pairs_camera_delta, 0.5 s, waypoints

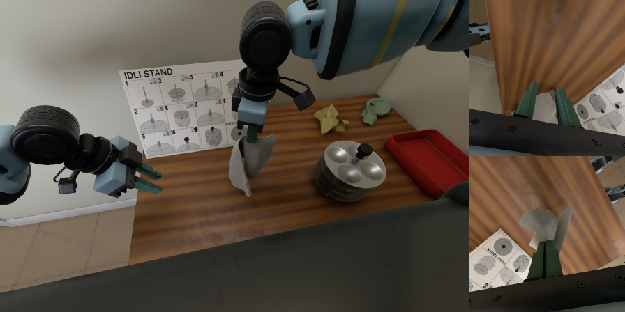R 41 -46 429, -1 59 81, -25 78 -57, 2. L -190 63 440, 44 46 77, -28 -75 60, 29. Base. Camera 563, 0 -60 -80

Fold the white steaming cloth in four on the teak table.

R: position x=+6 y=-3 z=-6 rotation rx=-0.3 ry=+9.2 rz=+12.4 grip=-2 | L: position x=+9 y=+6 z=-3 rotation rx=+1.1 ry=+6.3 rz=+4.0
